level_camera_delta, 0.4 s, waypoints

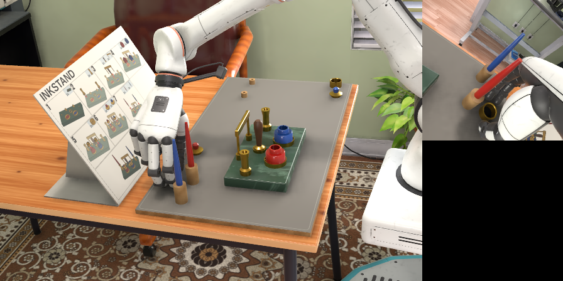R -148 739 1157, 0 100 0, -33 0 -94, 44, tips 21 34 176, 34 99 178, 9 100 178, -14 57 94, -30 56 84. Camera 1513, -4 50 87, 100 8 0

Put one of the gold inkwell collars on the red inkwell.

R500500500500500500490t500504501i500493500m500494500r500500500l501500500
